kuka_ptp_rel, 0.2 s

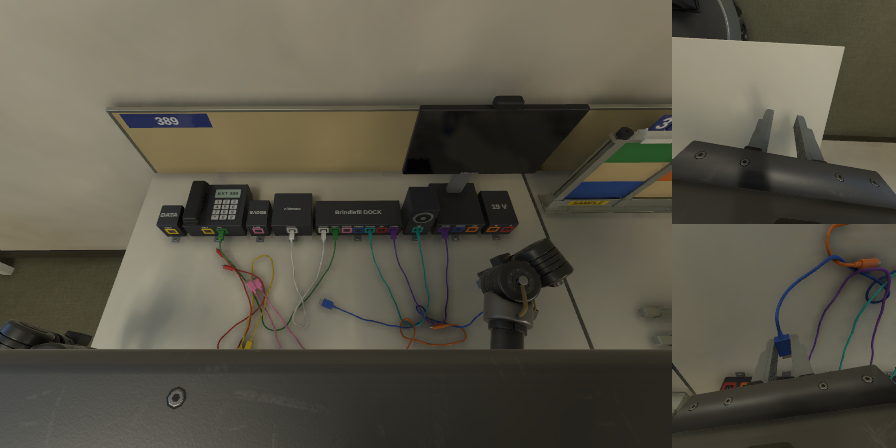R joints -3 -1 14 106 46 -97 -76, 378 -378 85, 16 5 -99, -28 96 0, 19. L joints -3 -6 64 108 3 -101 -77, 195 530 76, 0 0 -100, 17 99 0, 30. Torso joints 900. Base. Head 0 60. Camera 117 0 829, 50 0 -87, 0 -100 0

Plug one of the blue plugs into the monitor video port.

R: PTP_REL {A1 5.90, A2 1.41, A3 -4.37, A4 -7.18, A5 1.73, A6 2.34, A7 9.22}
R: GRIP(0.3)
L: PTP_REL {A1 -0.05, A2 -0.01, A3 -0.10, A4 0.06, A5 0.00, A6 -0.01, A7 0.10}
